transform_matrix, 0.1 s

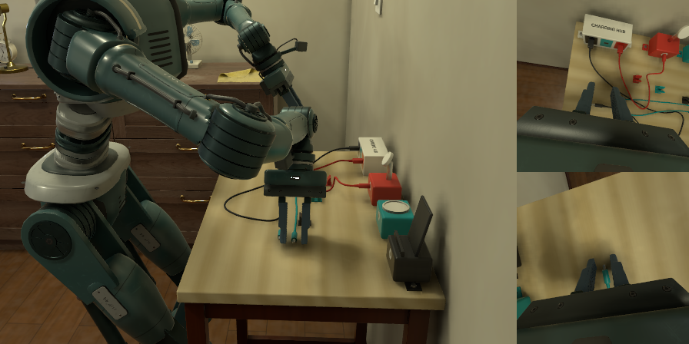R 376 -199 17, -3 -44 -90, -100 6 0, 26. L 397 209 135, 53 -6 -85, -10 -99 1, 30. Base. Camera 359 -1059 496, -5 92 -38, 100 4 -2
right matrix: -0.055 -0.998 -0.031 0.376 -0.896 0.063 -0.440 -0.199 0.441 0.004 -0.898 0.017; gripper: 0.026
left matrix: 0.844 -0.103 0.526 0.397 -0.082 -0.995 -0.064 0.209 0.529 0.011 -0.848 0.135; gripper: 0.030
base: 0.000 0.000 0.000

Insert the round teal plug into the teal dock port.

right matrix: -0.055 -0.998 -0.031 0.376 -0.896 0.063 -0.439 -0.199 0.441 0.003 -0.898 0.010
left matrix: 0.845 -0.103 0.526 0.397 -0.081 -0.995 -0.064 0.209 0.529 0.011 -0.848 0.135
